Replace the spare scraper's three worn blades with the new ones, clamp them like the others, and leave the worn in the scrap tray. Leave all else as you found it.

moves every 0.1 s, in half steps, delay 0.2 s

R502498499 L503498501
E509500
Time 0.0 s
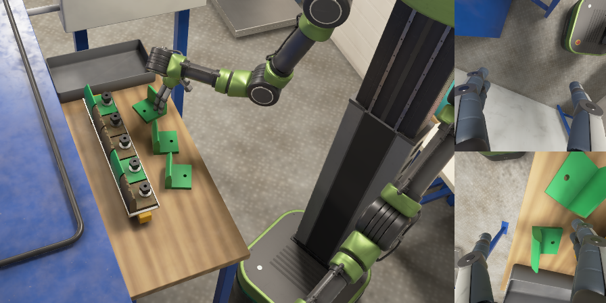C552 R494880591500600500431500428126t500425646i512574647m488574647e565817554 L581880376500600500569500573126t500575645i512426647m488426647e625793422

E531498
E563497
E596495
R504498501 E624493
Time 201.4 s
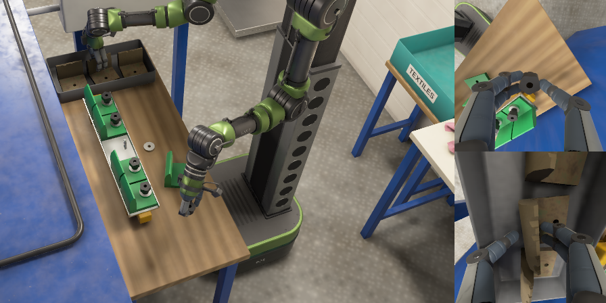C552 R421893642507599489555488417040t500471645i512527647m488528647e511817642 L512861470500600500460500408025t500522645i512481646m488479646e581821543

hold
hold
R502486501
R502464501
R503436499
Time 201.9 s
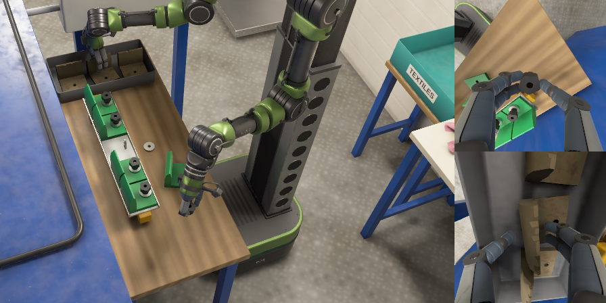C552 R421893642507599489555488417046t500468645i512531647m488531647e511817642 L512861470500600500460500408025t500522645i512481646m488479646e581821543

R504410495
R518408475500496500500
R540424439500490500500
R561452407501482498500
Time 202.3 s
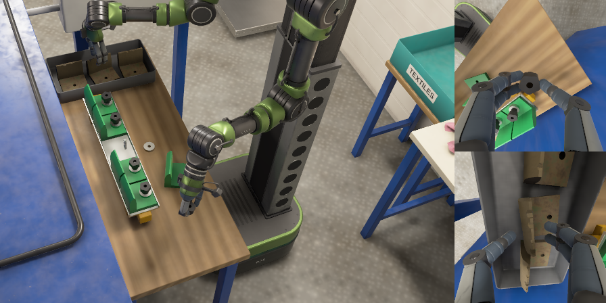C552 R421883642506599489555488417046t500468645i512531647m488531647e513817642 L512861470500600500460500408025t500522645i512481646m488479646e581821543

R572470388501478498500
R575482380500474500500
R578488379498472499500
R578492379498470499500
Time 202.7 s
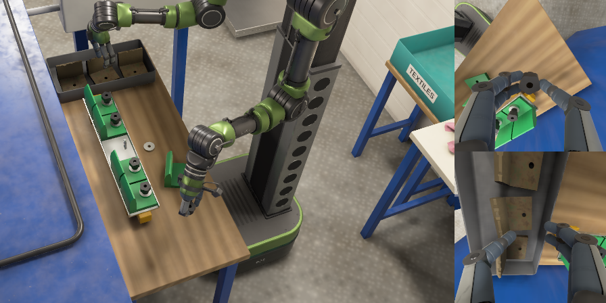C552 R431874627508599491562488423046t500468645i512531647m488531647e520819641 L512861470500600500460500408025t500522645i512481646m488479646e581821543

R578496379498468499500
R578496379498468499500
R578498379498466499500
R577498377498466499500
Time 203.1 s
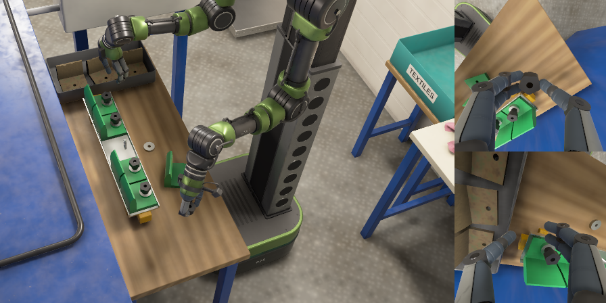C552 R443873607509599492575488435046t500468645i512531647m488531647e527820640 L512861469500600500460500408025t500522645i512481646m488479646e581821543

R579500377498464499500
R578500379498464499500
R578502379498464499500
R576502378498464499500
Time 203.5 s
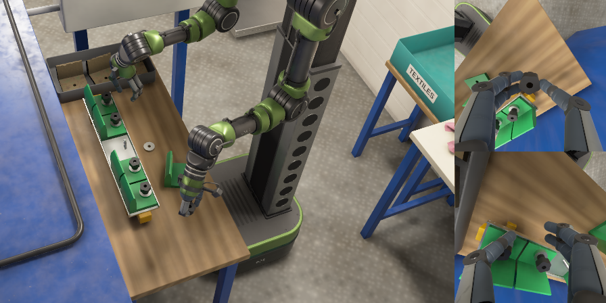C552 R456873586510599494586488451046t500468645i512531647m488531647e530820638 L512861469500600500460500408025t500522645i512481646m488479646e581821543

R576502378498464499500
R578502379498464499500
R578502379498466499500
R578504379498468499500
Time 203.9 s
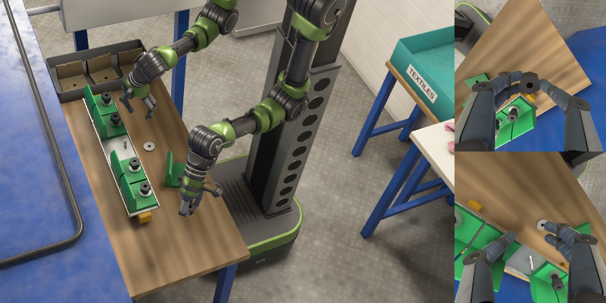C552 R469874566511599497595488470046t500468645i512531647m488531647e529820634 L512861469500600500460500408025t500522645i512481646m488479646e581821543

R578504379498472499500 Lt500478492i500519492m500517493
R577504381498474499500
R577504381498476499500
R570502393498480499500
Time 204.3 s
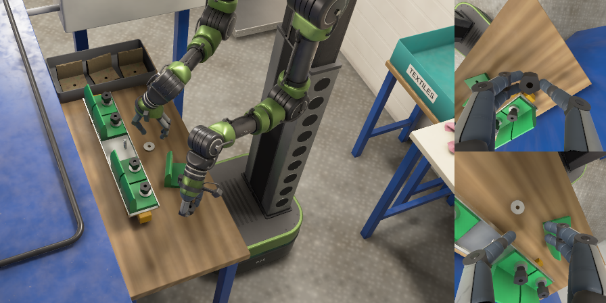C552 R481875546512599499598488487046t500468645i512531647m488531647e528818624 L512861469500600500460500408025t500522645i512481646m488480646e581821543

R559502412498484499500
R541500442
R523500469
hold
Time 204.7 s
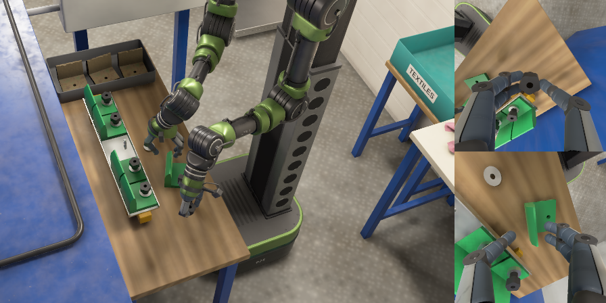C552 R492875528512599500599488499046t500468645i512531647m488531647e527814612 L512861469500600500460500408025t500522645i512481646m488480645e581821543

hold
R501498503500500500500
hold
R501502503
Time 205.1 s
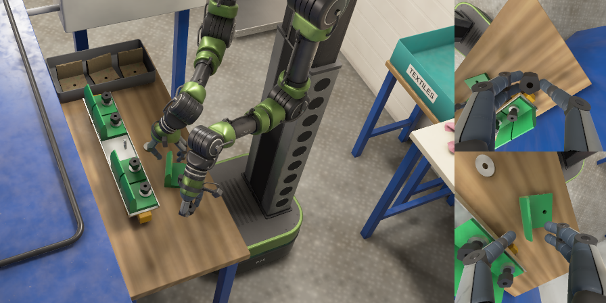C552 R494875525512599499599488500046t500468645i512531647m488531647e528813609 L512861469500600500460500408025t500522645i512481646m488480645e581821543

R500518504
R502540505
R502568505
R503586503500498500500
